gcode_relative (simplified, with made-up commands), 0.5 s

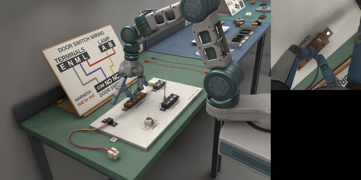R 551 213 59, 2 12 -99, 99 16 4, 5, tips 0 -11 158, 117 0 144, 0 13 158, -117 0 144. Base. Camera -187 862 601, 65 -60 -47, -70 -71 -8

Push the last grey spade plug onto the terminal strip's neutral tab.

G91 G1 X0.1 Y-0.5 Z8.4 A-2.9 B0.8 C-0.1 S0.0
M100 (index) 3.3 0.0 -2.2
M100 (ring) -1.8 0.0 -1.9
